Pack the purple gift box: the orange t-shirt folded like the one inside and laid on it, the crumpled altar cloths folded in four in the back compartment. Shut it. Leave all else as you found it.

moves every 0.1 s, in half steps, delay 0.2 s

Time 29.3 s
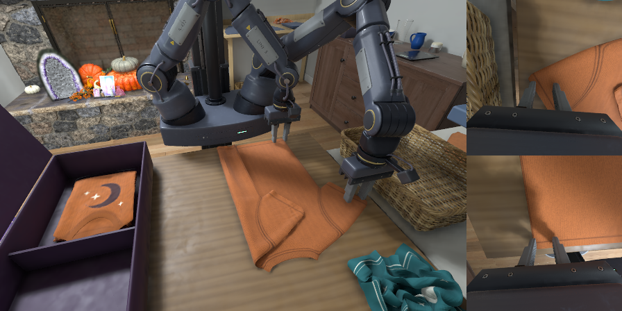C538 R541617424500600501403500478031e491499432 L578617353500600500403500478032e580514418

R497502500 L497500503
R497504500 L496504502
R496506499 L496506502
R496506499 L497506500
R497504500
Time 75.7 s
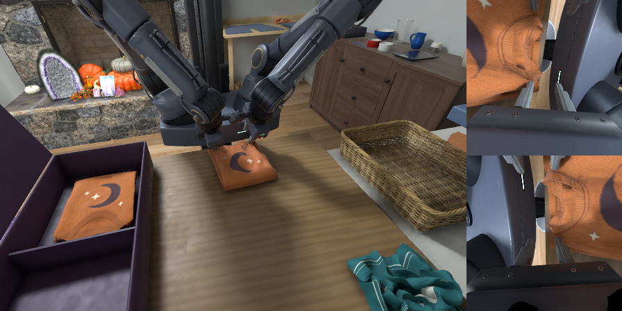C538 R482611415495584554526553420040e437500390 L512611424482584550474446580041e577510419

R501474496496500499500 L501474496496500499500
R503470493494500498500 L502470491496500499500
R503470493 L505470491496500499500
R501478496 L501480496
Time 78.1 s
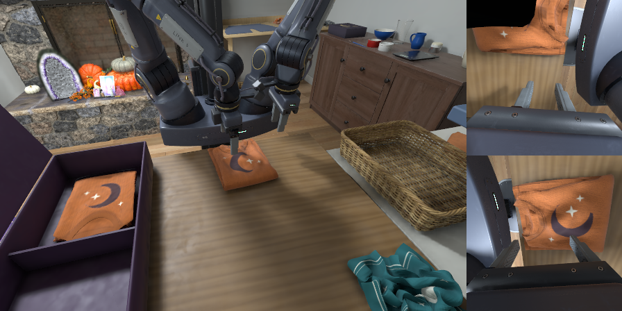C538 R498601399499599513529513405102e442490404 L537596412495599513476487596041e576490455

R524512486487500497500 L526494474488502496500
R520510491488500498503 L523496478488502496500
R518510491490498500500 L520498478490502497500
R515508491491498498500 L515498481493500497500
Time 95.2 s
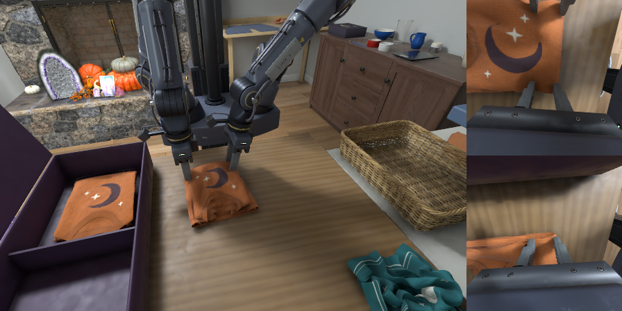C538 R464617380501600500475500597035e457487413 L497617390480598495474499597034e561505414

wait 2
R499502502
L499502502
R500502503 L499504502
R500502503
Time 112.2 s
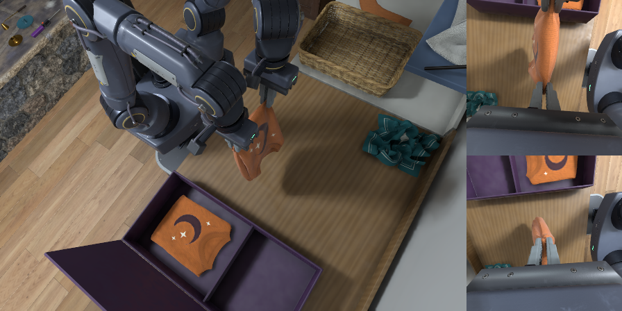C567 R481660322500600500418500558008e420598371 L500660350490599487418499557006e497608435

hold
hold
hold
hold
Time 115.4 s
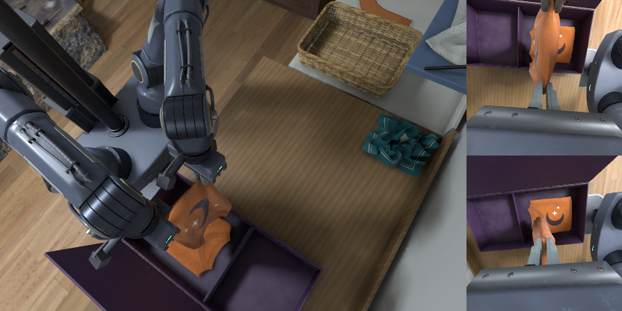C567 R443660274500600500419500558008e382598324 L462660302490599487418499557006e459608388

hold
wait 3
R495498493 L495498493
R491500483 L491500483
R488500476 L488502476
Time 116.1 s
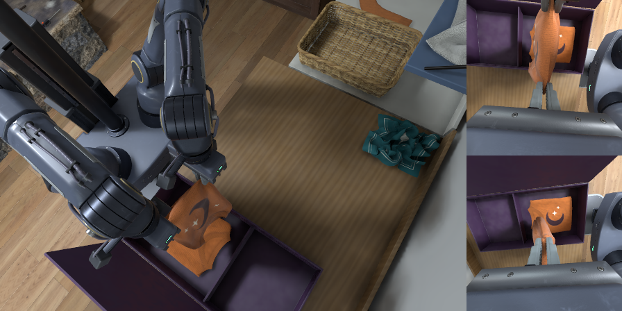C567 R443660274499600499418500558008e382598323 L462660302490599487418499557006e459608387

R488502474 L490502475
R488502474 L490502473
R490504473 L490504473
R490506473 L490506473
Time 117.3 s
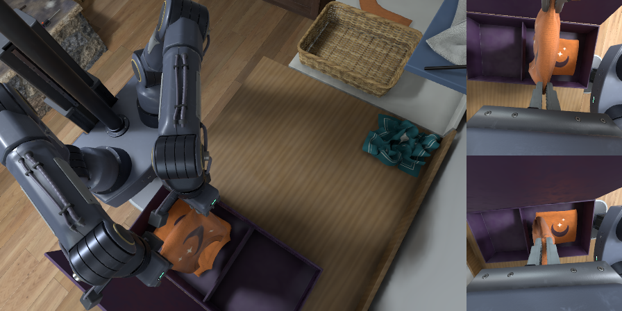C567 R439666258500600500418500557008e386599316 L458666286490599486418500557006e459614372

R509538494 L509538494
R511544494 L511544494
R513544494 L511546494
R515542492 L515542492
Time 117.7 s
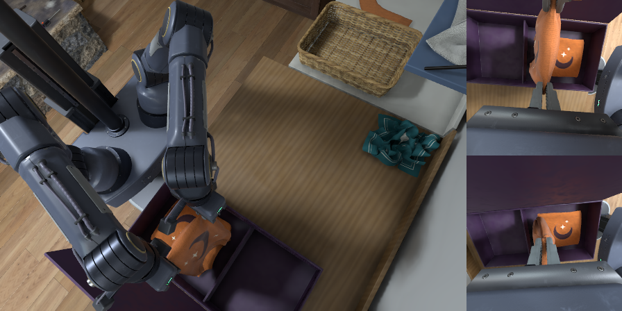C567 R441673257499600500418500557008e390601314 L461673284490599486418500557006e461616371

R515536490 L517536491
R520532487500500498500 L520532489
R522526486 L522528486
R520524489 L518524487
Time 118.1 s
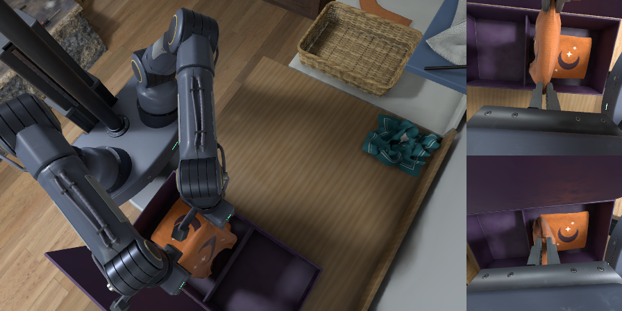C567 R445682254500600500418500557008e395604312 L465682282490599486418500557006e463619368

R511522492 L511522492498500498500
R498518500500500498500 L498518502497500496500
R484514513497500494500 L484514513497500494500
R469512523497500494500e475484522 L471514521497500494500
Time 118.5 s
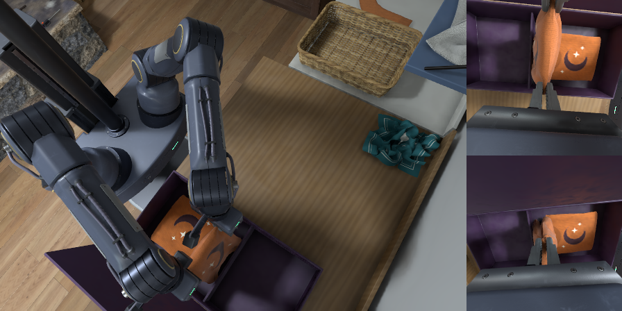C567 R448687252500600500418500557008e399606310 L467687280491598485418501557006e465621367

R462512528497500494500 L464514526497500494500
R460514529497500494500 L462514528495500497500
R462514526495500495500 L462514526495500497500
R465516524495500497500 L465516524497500494500
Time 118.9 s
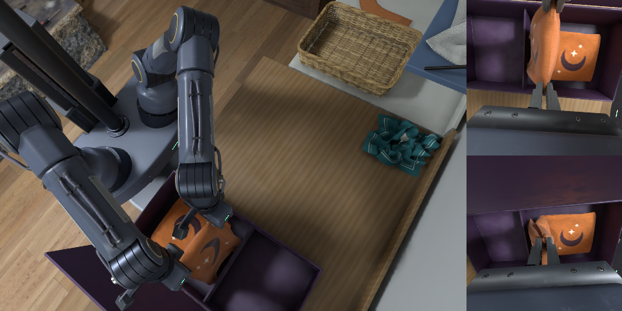C567 R441690257505600497418506557008e392602315 L461690285495598483418506557006e463617372

R469516521495500497500 L469516521497502494500
R473518519497500494500 L471518521497502494500
R475518518497500494500 L473518519495500495500
R473518519497500494500 L473518519497500494500
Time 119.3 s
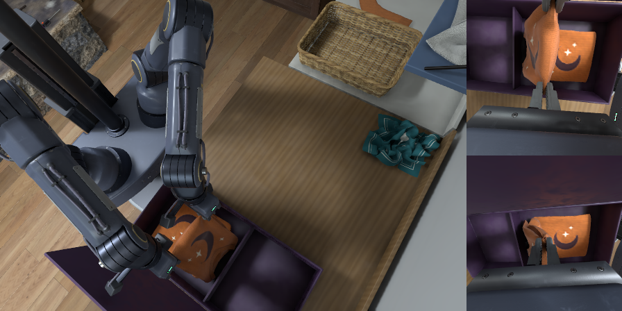C567 R435694261508599494418510557008e384599318 L454694289498598480419510557006e460613376

R475518518497500496500 L477518518497500494500
R478518516497500496500 L478518516497500496500
R480516513495500497500 L480516513497500496500
R482514513497500496500 L482514513497500496500
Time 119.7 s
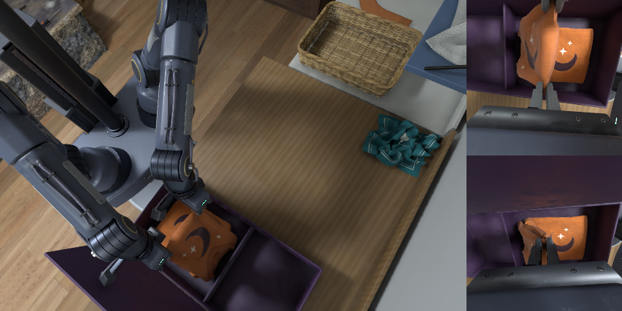C567 R430698265512599492419514557008e379597319 L449698293502597478419515557006e458611377

R484514513497500496500 L484514513497500496500
R489508508 L489508508
hold
L498500502
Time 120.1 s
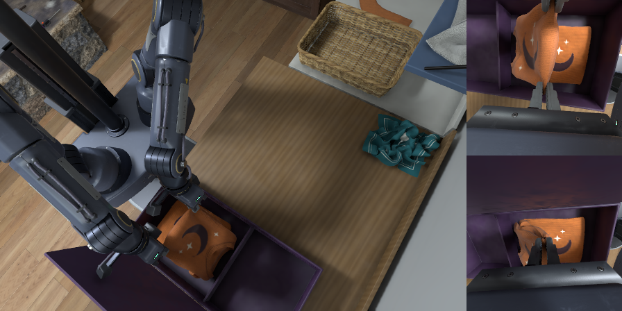C567 R427701267514599490419517556008e376597320 L446701295504597476419517557006e456610378

hold
hold
hold
R502490500 L502490500500500502500e509504503
R504480499502500502500 L506480497e511504504
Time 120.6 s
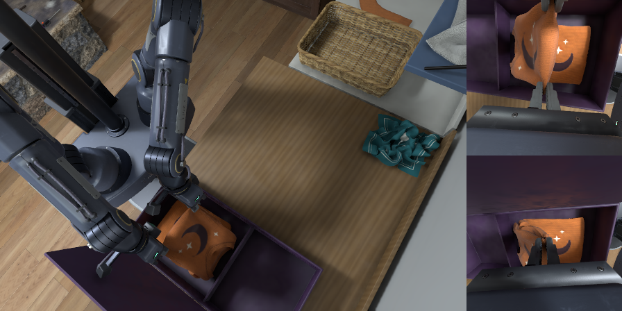C567 R427701267514599490419517556008e376597320 L446701295504597476419517557006e456610378

R508474499503500504500 L508474497503500504500
R508472497503500504500 L510472496503500504500
R511468494503500506500 L511468494503500506500
R513466494503500506500 L513466494503500506500
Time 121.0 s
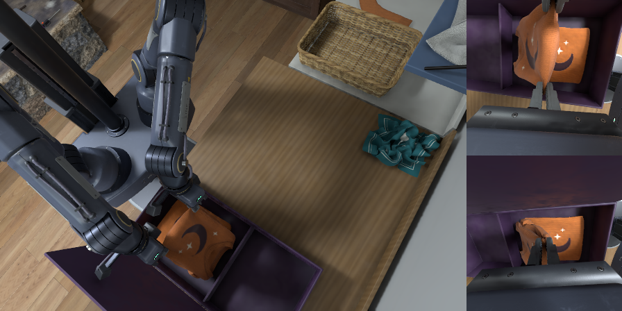C567 R428696266512599492419514557008e377596320 L448697294502597478419514557006e458610379

R515466492505500505500 L515466493505500505500
R517466491505500505500 L517466491505500505500
R519466491505500505500 L516466489505500505500
R521468491503500506500 L519466491503500506500
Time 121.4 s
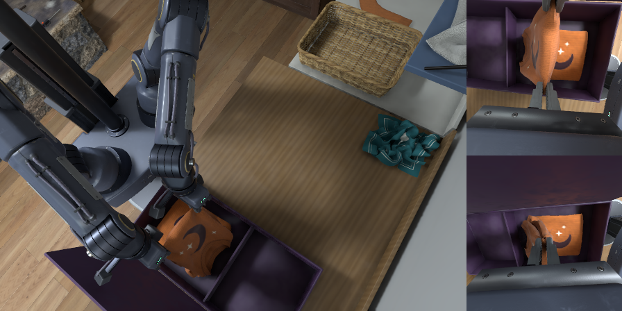C567 R431690264508600495418509557008e379597320 L451690292498598481418509557006e459611379

R518470489503500506500 L521468491503500506500
R520470489503500506500 L523470490503500506500
R522472488503500504500 L522474488503500504500
R522474488503500504500 L522476488503500504500
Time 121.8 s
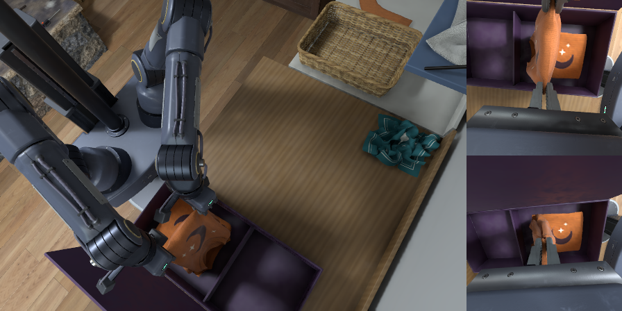C567 R436683261504600497418505557008e384599318 L456683290494598483418504557006e461613377

R520476489503500504500 L520476489
R520480489503500504500 L520480489503500504500
R519484491 L519482491
R515486492502500502500 L515486492502500502500
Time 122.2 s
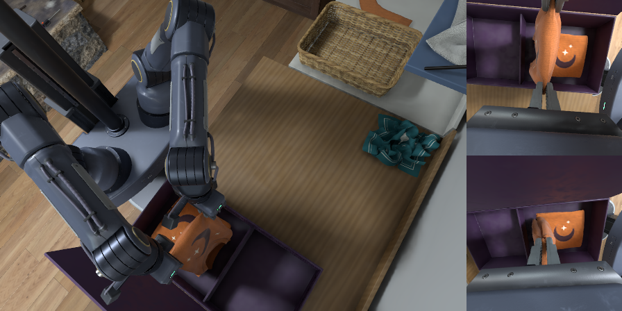C567 R441679259501600499418501557008e389601316 L460678287491598485418501557006e462615374

R508490497 L508492497
hold
R498498502 L498498502
hold
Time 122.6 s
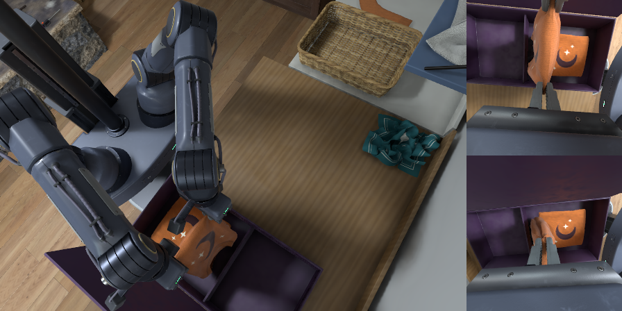C567 R443677257500600500418500557008e392602315 L463677285490599486418500557006e462616372

hold
hold
hold
hold
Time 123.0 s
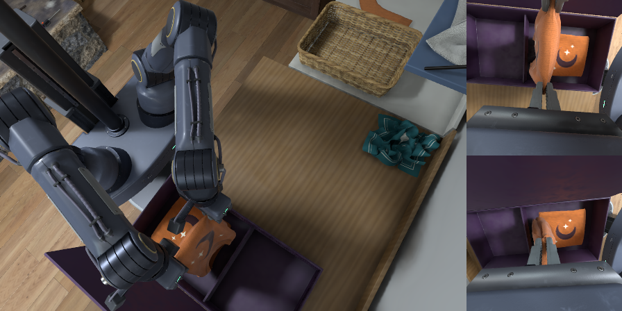C567 R443677257500600500418500557008e392602315 L463677285490599486418500557006e462616372

hold
hold
hold
hold
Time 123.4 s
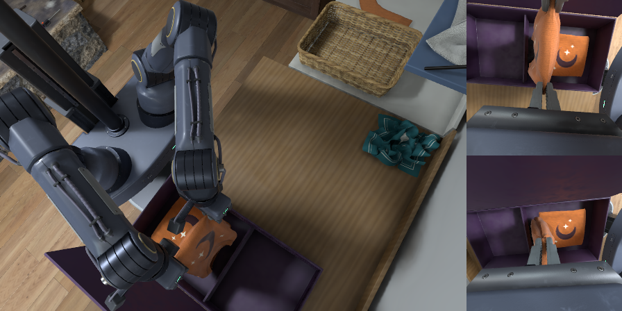C567 R443677257500600500418500557008e392602315 L463677285490599486418500557006e462616372

hold
hold
hold
hold
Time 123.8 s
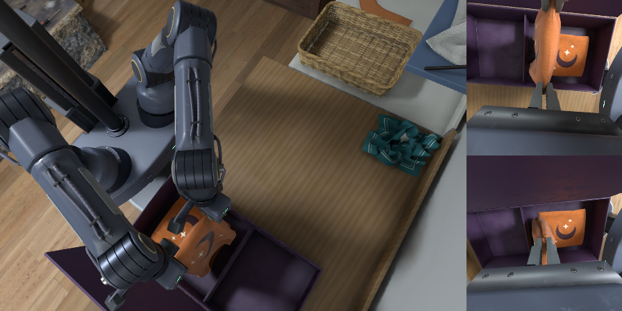C567 R443677257500600500418500557008e392602315 L463677285490599486418500557006e462616372

hold
R507498495 L507498495
R516498489498500498500 L516498489498500498500
R522500484497500496500 L524500484497500496500
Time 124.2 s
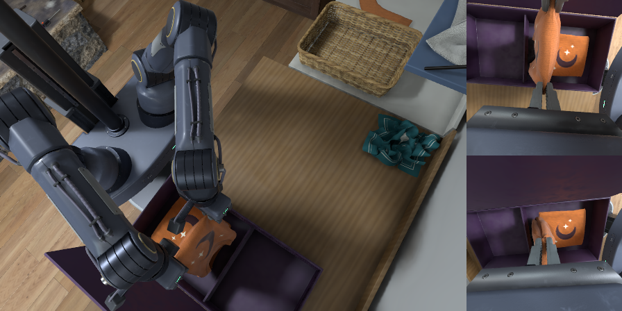C567 R444677257500600500418500557008e392602315 L463677285491599486418500557006e462616371

R522500486497500494500 L524500486497500494500
R522498486497500494500 L520500485497500494500
R520498487495500495500 L518500487495500495500
R518500487495500495500 L518500487495500495500
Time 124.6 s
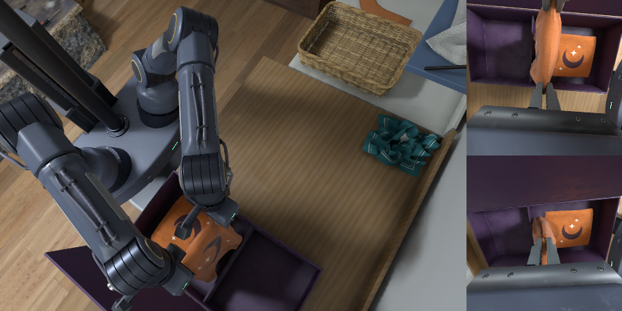C567 R449677254503600498418504557008e395604313 L468677281494598484418504557006e463618369

R516500489495500493500 L518500489495500493500
R513500490495500493500 L513500492495500493500
R507500495497500492500 L509500494495500493500
R504502497497500494500 L506502497497500494500
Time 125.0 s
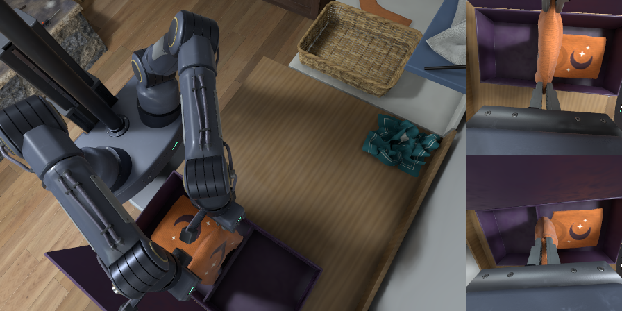C567 R452677251508600494418510557008e396604312 L472677279498598480418510557006e463619368

R500504500497500494500 L500504500497500494500
R493508505 L491508506
R484510513498500498500 L484510513
R475514518e489494518 L475514518
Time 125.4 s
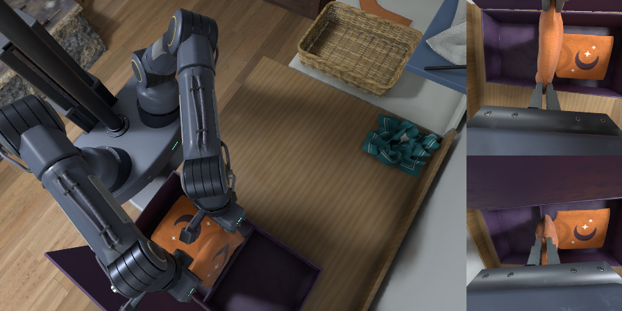C567 R453679250512599493419514557008e395604313 L472678278502598478419514557006e462618369

R469516521 L471516523
R467518524 L467518524
R469518523 L469518523
R471516521 L469518521
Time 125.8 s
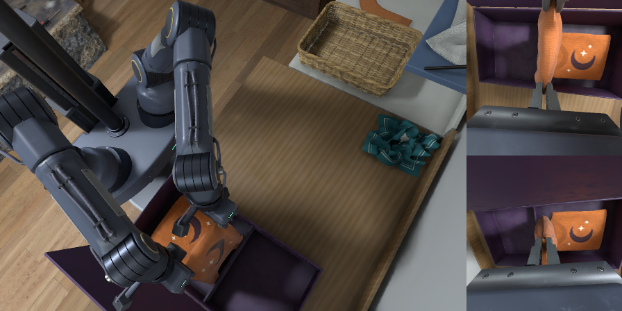C567 R447682254512599492419514557008e391601316 L467682282502598478419514557006e461615373

R471516521 L471516521
R471514521 L471514521
R471514521500500498500 L473512519498502498500
R473514519 L473512519
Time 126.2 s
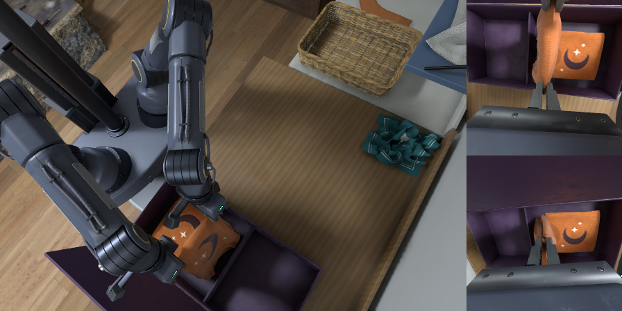C567 R441686259512599492419514557008e386599318 L461686287502598478419514557006e460613376

R473514519 L473514519
R475514518498500498500 L475516518
R475516518 L477518518500500498500
R478516516 L479518518
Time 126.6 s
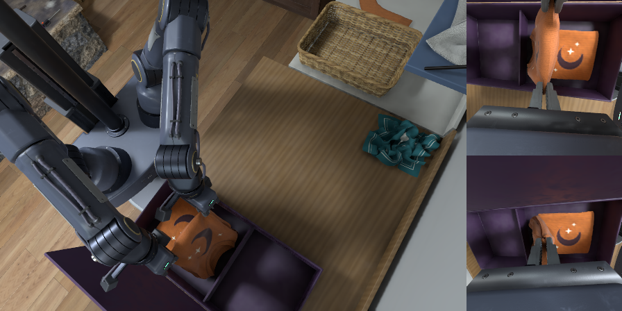C567 R436689262513599491419516557008e380598320 L455689290502597477419515557006e459611379

R478518514498500498500 L478516516498500498500
R480518515 L480516513498500498500
R480516515 L480516513
R482516513500500498500 L482518513500500498500
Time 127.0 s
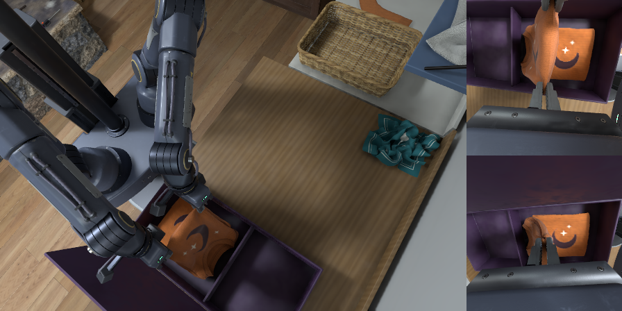C567 R432693265514598490419517556008e377597321 L451693293504597476420517557006e457609381

R484516511 L484516513500500498500
R485514510498500498500 L485514510
R487512510 L487512510500500498500
hold
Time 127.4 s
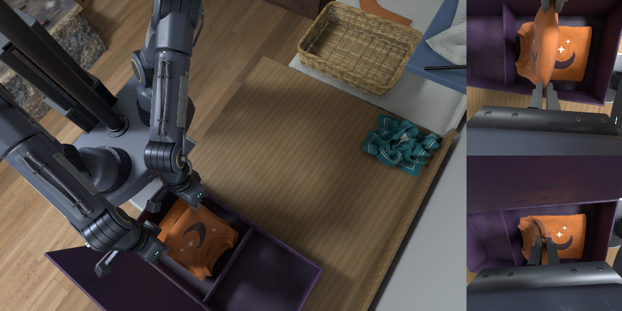C567 R428697267515598489419518556008e375596322 L448697295505597476420518557006e456608381

L496502503
hold
hold
hold
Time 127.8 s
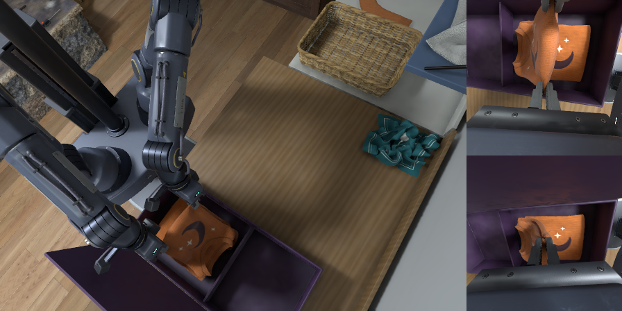C567 R428698268515598489419519556008e374596322 L447698296505597476420519557006e456608381

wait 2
R496500503
R493504505500500498500 L494502503
R489510506 L489508506
R487514508 L485514508498500498500
R485514508 L485516510e502502500
R484516511 L485518510
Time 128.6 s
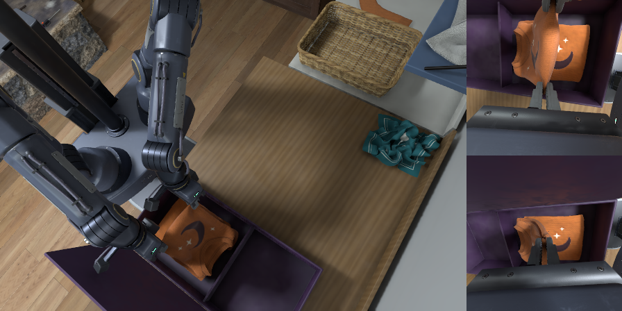C567 R426699269516598489420519556008e373596322 L446699297505597475420519557006e455608380

R484518511 L484520511
R482522513 L482520511
R482522513498500498500 L480522513
R480524513 L480524513
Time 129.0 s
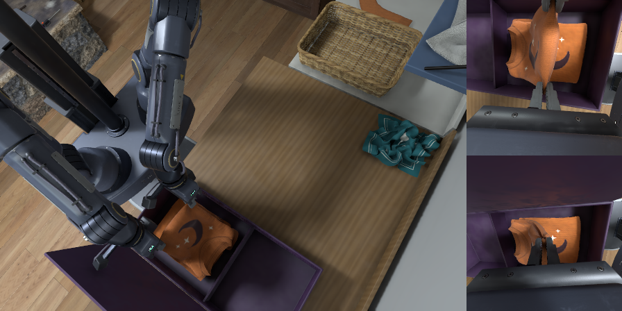C567 R423703271516598489420519556008e372596321 L443703299506597475420520556006e455608380

R480524511 L482526513500500498500
R480526511 L482528513
R482526513500500498500 L480528511
R482528513 L482528513
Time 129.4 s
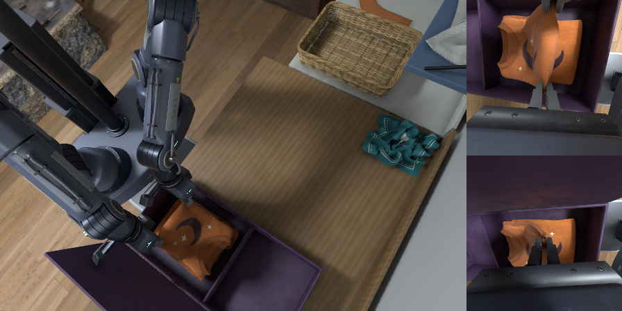C567 R419709273517598488420520556008e372596321 L439709301507596475420520556006e453608378

R482528513 L482526513
R484526513 L482526513
R482526513 L482528513
R484526511 L484528511
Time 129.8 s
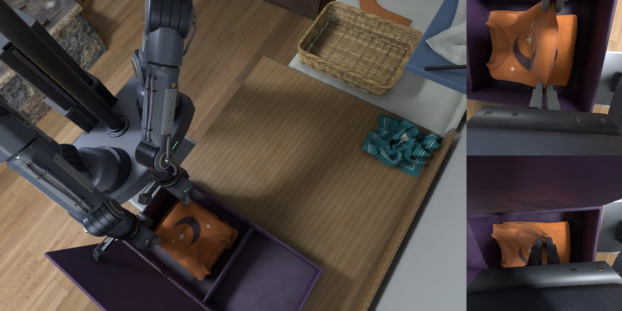C567 R416715275517598488420521556008e373596318 L435715303507596475420520556006e452608375

R485528510 L485526510
R487526510 L487526510
R489524508 L489524508
R491522508 L491522508
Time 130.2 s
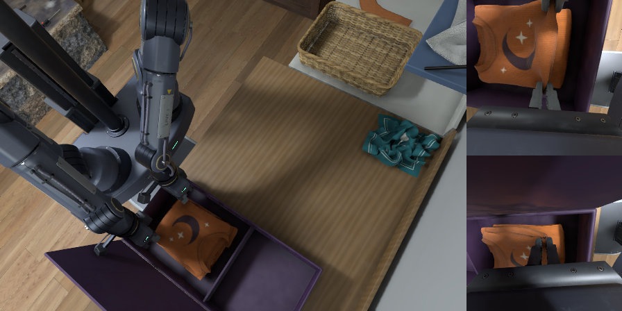C567 R413721277517598488420521556008e376597314 L432721305507596474420520556006e450609371

R491522508 L493522507
R493518505 L495520505
R495514505 L495516505
R496508503
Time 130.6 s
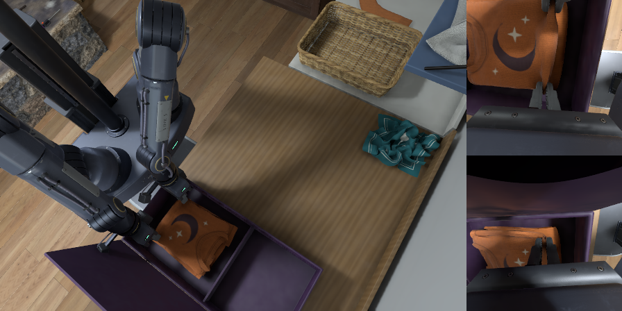C567 R411726279517598488420521556008e378598310 L431726307507596474420520556006e448610367

hold
R498500502 L499502504500500500500
hold
hold
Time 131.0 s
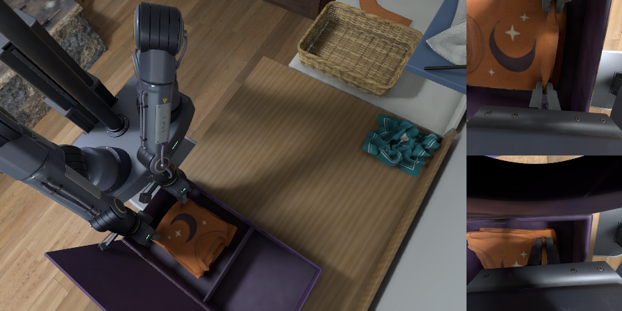C567 R411727279517598488420521556008e379598309 L430727307507596474420521556007e447610367

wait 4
R500500502500500502500 L500502502502500502505
R500498502503500504506 L500502502502500502508
L500500502502500502500
R500498500502500502514 L498500502502500502515
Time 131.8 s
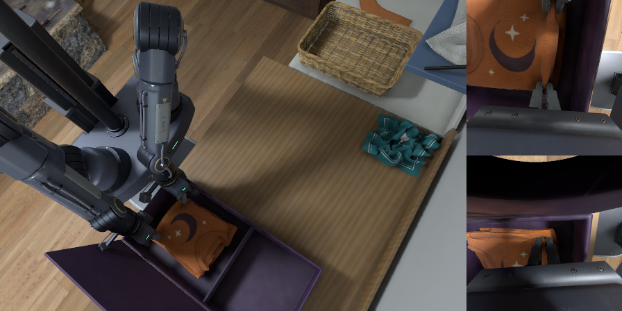C567 R411727279517598488420520556008e380598309 L430727307506596474420520556007e448610367

R500496500500500502500 L500500502503500504500
R500496500501500504504 L500496500503500504506
R500496502503500504500 L500494500503500504500
R500496500503500506505 L500496500503500504505
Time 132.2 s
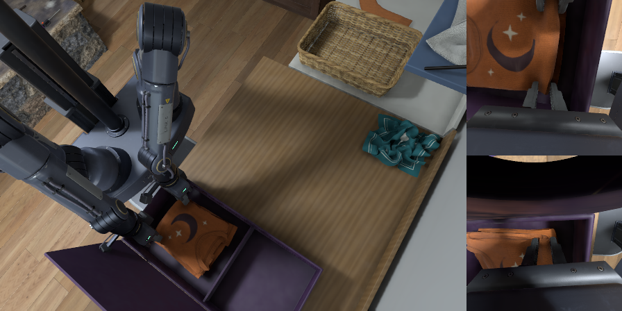C567 R411727279515598490419518556026e380598310 L430727307504597476419518557026e450611367

R500496500503500506500 L500498500503500506500
R500496500503500506505 L500496502503500506505
R500494500505500503500 L500496502505500505500
R500494500505500503500 L500494500505500505500
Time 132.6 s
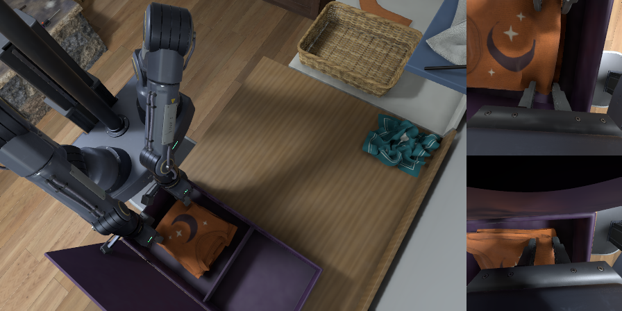C567 R411726279511599492419514557036e382599312 L431726306501597478419514557036e453612368

R500492500503500506500 L500492500503500506500
R500488502 L502488502503500504500
R500482502503500504500 L500482500503500504500
R500478500503500504500 L500476500503500504500
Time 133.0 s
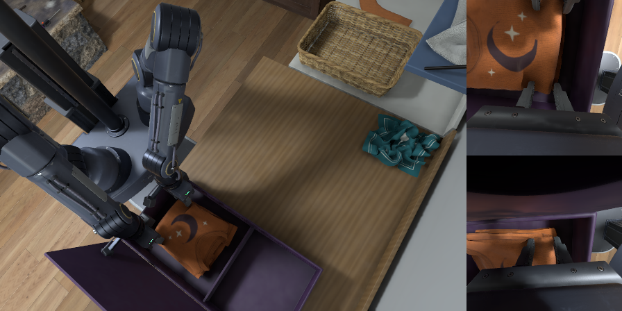C567 R411725278508600494418510557036e383599313 L431725306498598481419509557036e456613369

R502474500503500504500 L500474500503500504500
R502472502503500504500 L502474502503500504500
R500472500503500504500 L502472500503500504500
R502470500503500504500 L504470497503500504500
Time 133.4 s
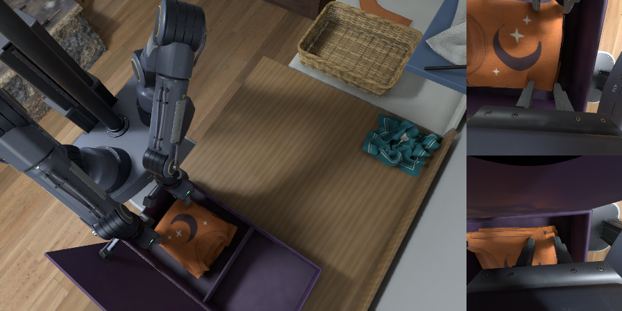C567 R412720278505600496418506557036e380598316 L431720306495598483418506558036e458613373

R504466497503500506500 L504466497503500504500
R506464497503500506500 L506464497503500504500
R508462497503500504500 L506462497503500504500
R508462497503500504500 L506464497503500504500
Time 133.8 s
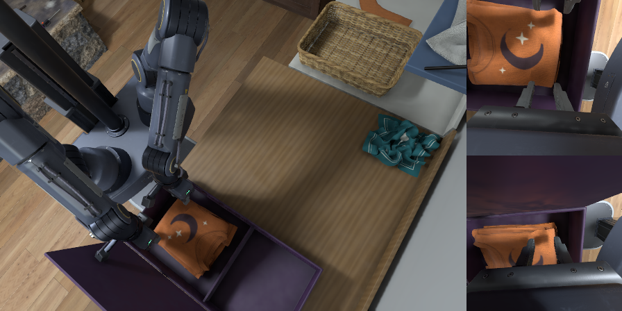C567 R412714278502600499418502557036e377597319 L432714306492599485418502557036e459612376

R504474497 L504474497
hold
hold
hold
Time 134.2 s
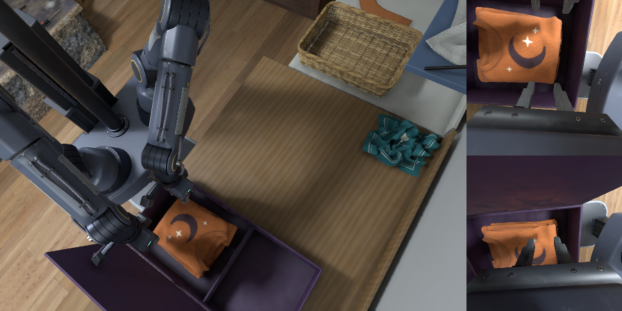C567 R414708277500600500418500557036e375596320 L433708305490599486418500558036e460612378

hold
hold
L498500502
hold
L500500502
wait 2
R500492502500494498500 L503490504500494498500
R503484504498486498500 L507480507499490496500
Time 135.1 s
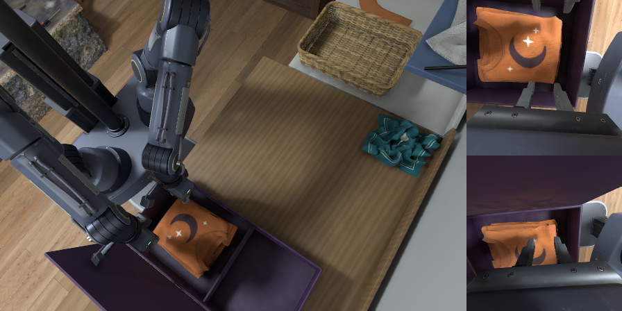C567 R414708277500600500418500557036e376596320 L434708305490599486418500558036e460612378

R503478504498482498500 L509472509501488496500
R505476503498482498500 L514470510503486495500
R507474503498480498500 L516468510503484495500
R507472505498478498500 L518468511501484494500
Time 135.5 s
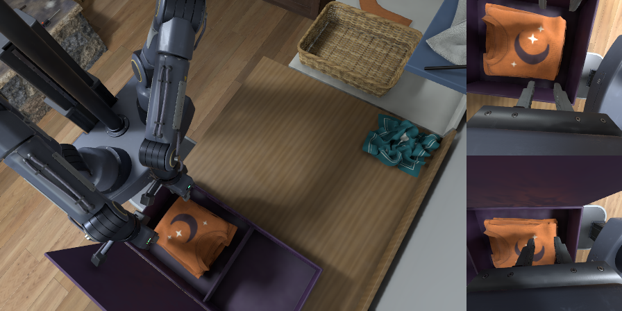C567 R415704277501600499412502548036e371595320 L436703306494599486414502551036e457609381

R507472507498476498500 L520466511501482494500
R509470505497474496500 L522464511503482493500
R511472506495474497500 L524464510503480491500
R513474506495472497500 L526468512503480491500
